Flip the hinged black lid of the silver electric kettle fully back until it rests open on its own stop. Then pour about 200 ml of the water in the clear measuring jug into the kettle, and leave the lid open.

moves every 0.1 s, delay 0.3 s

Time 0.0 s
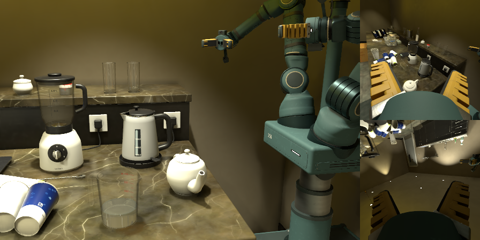C515 R538515643456507411590501455087e621468648 L572502502411507545545502589087e686477521

hold
R497502498502498502500 L494503507500501500500
R492504494505494504500 L484508518500503499500
R485507490508491506500 L473512528499504499500
R481509487510489507500 L466515535499505499500
R481510486511488508500 L464516537499505499500
R482509486511487509500 L465517539500505498500
R481509487511487509500 L464517539500506498500
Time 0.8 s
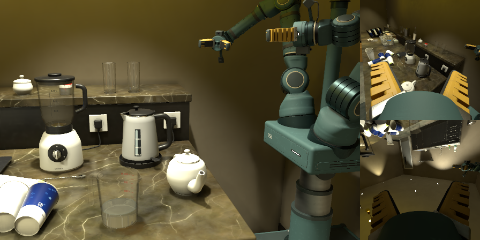C515 R534517640463512408593510464087e617469649 L565506510413508549549502587087e683475517

R481510487511487509500 L464517539499506499500
R481510486511487509500 L464517539499506499500
R481509486511487509500 L465519538499505499500
R481509486511488509500 L467526536500505499500
R481510487511488508500 L471535530500504499500
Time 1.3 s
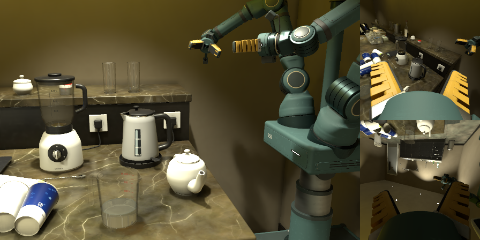C515 R524522633483527405595529491087e604471650 L546515531419511557558502582087e663469504

R481510486512487509500 L475543527500504499500
R481510486512487509500 L477545523500503500500
R481509486511488509500 L479547522499503500500
R481509487511488509500 L479548522499503499467
R481510487511487509500 L479548523500503499500
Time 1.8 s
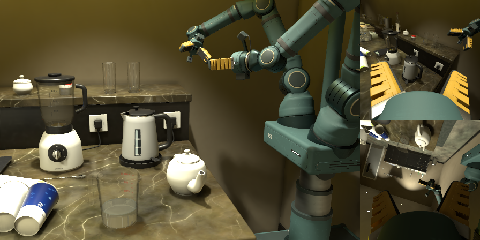C515 R514527626499545411588543520087e591474649 L532532548424513564564501577087e631468495

R481510487512487509500 L479548522500503499500
R481510486511487509500 L479546522500503499500
R481509486511487509500 L480547522499503499500
R481510487511488508500 L480546522499503499500
R481509487512488509500 L480547522499504499500e453541508
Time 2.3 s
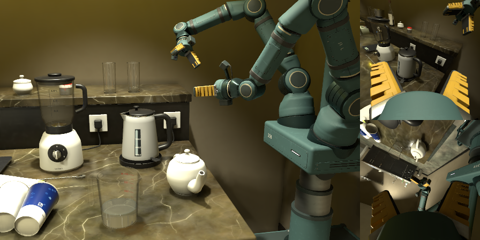C515 R504532619510563423573548549087e581477645 L521556560428514568568501573086e596480492

R481509486512487509500 L479548523500504499500e455544509
R481509486511487509500 L479546521500503499500e461543512
R481510486511487509500 L480546522499503499500e465543515
R481510487511487509460 L480547523499503499500
R481510486511488509460 L480544522500502499500
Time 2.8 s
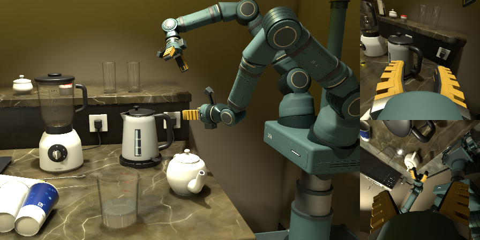C515 R494537613515579441552545573087e571481639 L510581572432516572573500568055e570500497

R481510487511488509460 L481538520500501499500
R481509486512487509500 L483531519
R481509487512487509500 L486524516
R481509487511488509500 L491515510500500500500
R481509486511487509500 L496507504
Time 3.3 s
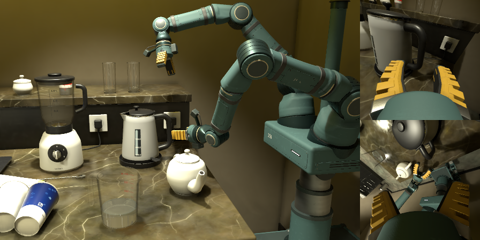C515 R484542606513591461526534590087e562486631 L500603584436517575576500565055e554522506

R481509486511487509460
R481510486511487509478
R480511487511488509500
R479514487511488509500
R479521488509490508500
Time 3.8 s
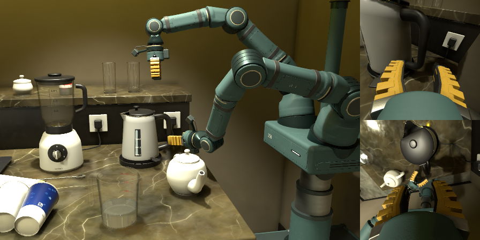C515 R474547599505598483500517599044e555491621 L497608588436517575576500565055e551530510

R479530491506493505500
R480533495
R484530498
R491519499
R497508499500500501500
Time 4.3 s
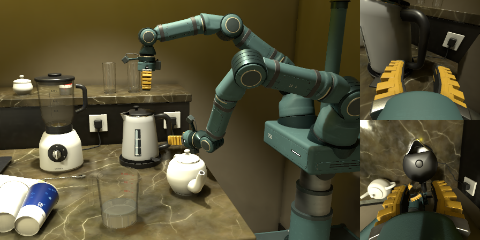C515 R463558593495600499482500598044e548498612 L497608587436517575576500565055e551529510

hold
hold
R499502500 L498500502
R495511499500500501500 L491502510
R491522499500500502500 L484504518
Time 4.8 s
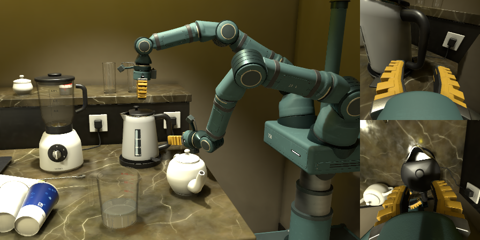C515 R459565593494600499482500598044e544504611 L497608587436517575576500565055e551529510

R489526499500500502500 L482505521
R490523500499500502500 L483505519
R492519499499500502500 L486504516
R494515499 L490503513
R496510499500500501500 L494502507
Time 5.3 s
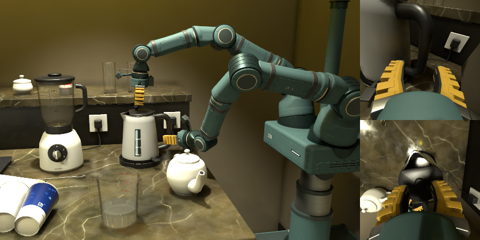C515 R456573593492600499482500598044e542508610 L491610595436517575576500565055e549533515

hold
hold
R500501499500500500460 L500500500500501500460
R500501500500500500460 L500500500500501500460
R500501500500500500460 L500500500500500500460
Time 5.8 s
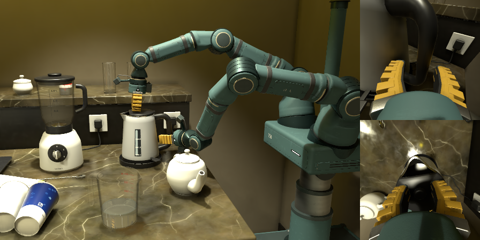C515 R453578593490599498482500598044e539512609 L487611599436517575576500565055e548536519

hold
R500501499499500500460
R500503499499500500474 L499500500500500500467
hold
L498500500
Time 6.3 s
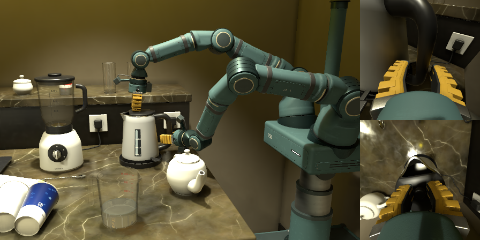C515 R454578593489599499482499598018e540512609 L488611599436517575576500565030e548536519

R500503500500500499500
hold
hold
R500500500499500502500 L498501500
R501498501499500505500 L498502500
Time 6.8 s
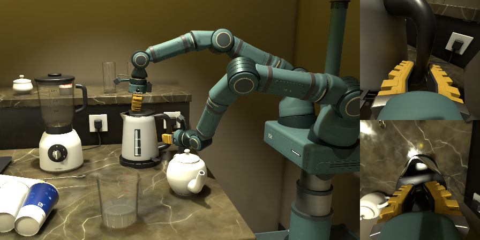C515 R453578592489599498482500598017e540512609 L488611599436517575576499565021e548536519

R502496501498500508500
R502494501498501509500
R502492501498501511500
R503490500497500512500
R504488501497500514500
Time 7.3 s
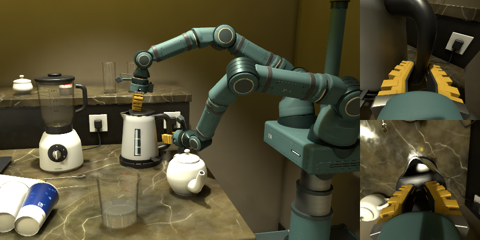C515 R454577593482598497482500598016e542508611 L488611599436517575576499565021e548536519

R505485501497500516500
R506484501496500518500 L502499500
R508483501496499520500 L502500500
R509484502496499520500
R510481502495500520500
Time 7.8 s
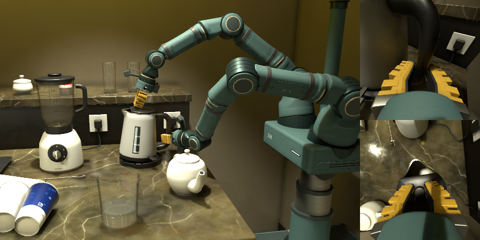C515 R456574593461592493482499598016e549496614 L487611599436517575576501565021e548536520

R512487502496500518500
R512492502496500518500
R512494502496500518500
R512494502496500518500
R512495502497500518500
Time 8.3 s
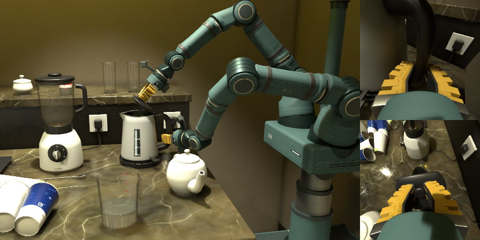C515 R461567594432572487482500598017e562484614 L487611599436517575576499565021e548536519

R512496502496500519500
R512497502496500519500
R512498503496500518500
R512499502497500517500
R512499502497500517500
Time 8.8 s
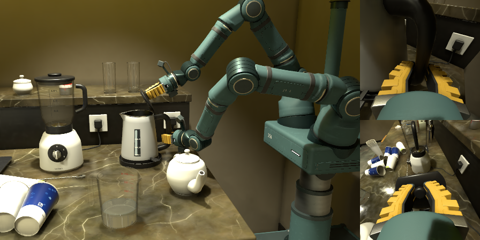C515 R468564595412544483482500598017e568480604 L487611599436517575576499565021e548536519

R512500502497500517500
R510500502496500516500
R506500502498500510500
hold
hold
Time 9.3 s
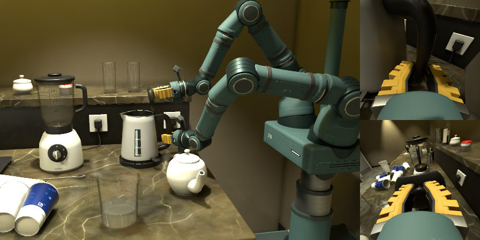C515 R474564596402513482482500598017e564483600 L487611599436517575576499565021e548536519

R500500500500500500500
R500502500500500500525 L500499500499500500536
hold
L500499500
R501501500 L500499500500500501500
hold
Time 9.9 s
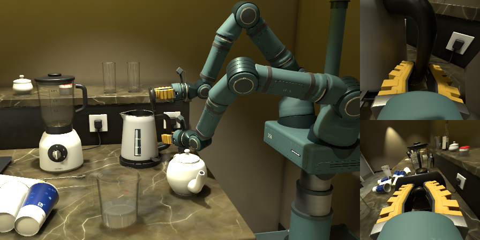C515 R475564596402507482482500598016e562486599 L487611599436518575576499565021e548536519

hold
R501498500 L502500498
R507489501 L510496489
R514478503 L519491477
R516467505e529475517 L522482466499499499500
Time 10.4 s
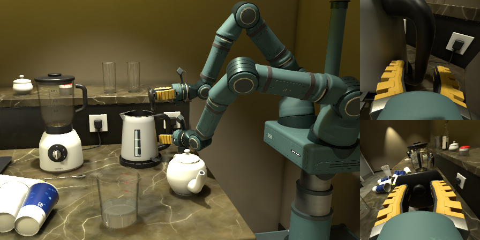C515 R475564597402507482482500598042e562486599 L487611599436517575576500565054e548536519

R514462509e534474523 L519476459498497497500
R506464520e529478530 L508474453497494494500
R499472531 L498477451497493492500
R494479536 L491477448496491490500
R493485533 L490478448496491490491
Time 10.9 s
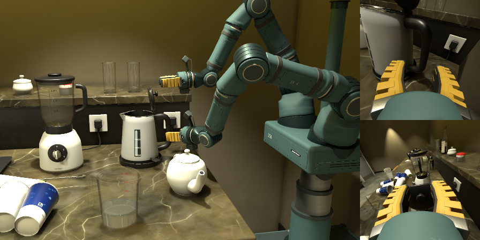C515 R482550599402507482482500598042e573476605 L496603584434520573574499567054e552525509

R494488528 L491476447496491490500
R495492522 L491477448495491491500
R497495513 L491477448495491491500
L490478448496491490500
R500500500 L491478449496491490500
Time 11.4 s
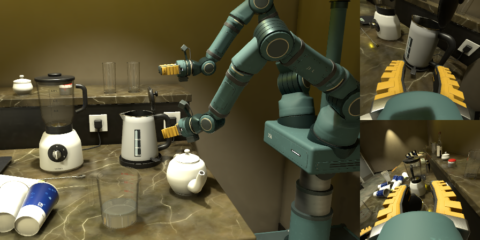C515 R480541615402507482482500598042e580472619 L491591557429537560562493578053e564508496

L491478447495490490500
L491482449495491490500e524499470
L491487448496491490500
L490493443495490490500
L491498443495490491500e514527461
